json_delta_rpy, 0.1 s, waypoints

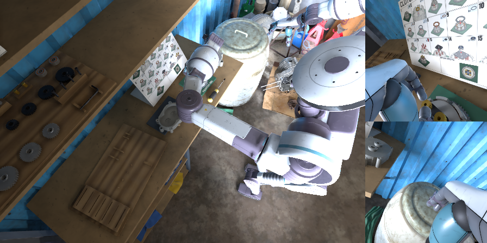R 299 -653 151, 0 0 -100, 94 -35 0, 119, tips 21 -14 152, 30 130 154, 6 130 155. L 694 -214 96, -1 1 -100, -61 -79 0, 4, tips 24 -40 133, 27 -75 135, 9 -54 91. Base. Camera 324 556 1185, 23 -37 -90, -89 -44 -5

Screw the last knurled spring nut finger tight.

{"right": {"position": {"x": -0.2, "y": 0.4, "z": -0.1}, "thumb": {"thumb_x": -0.1, "thumb_y": 0.1, "thumb_z": 0.0}}, "left": {"position": {"x": 1.8, "y": 0.9, "z": 0.0}, "rotation": {"roll": -0.2, "pitch": -0.3, "yaw": -33.5}, "grip": 0.00, "thumb": {"thumb_x": 0.8, "thumb_y": -4.4, "thumb_z": -0.8}, "index": {"index_x": 0.2, "index_y": 2.8, "index_z": -0.9}, "middle": {"middle_x": 0.0, "middle_y": 0.0, "middle_z": -3.2}}, "base": {"forward": -0.1, "left": -0.7, "turn_left": 0.0}}
